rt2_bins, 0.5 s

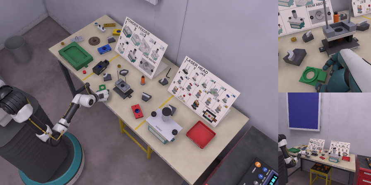R 500 -333 13, 53 45 -72, 65 -76 0, 21, tips 16 21 124, 15 72 125, 6 43 74, -10 40 66, -22 39 59. Base. Camera -231 -1054 1503, 48 27 -84, 49 -87 0

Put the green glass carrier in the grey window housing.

0 128 128 128 128 128 128 228 129 135 128 128 123 128 128 128 128 128 128 128 128 128 128 128 128 128
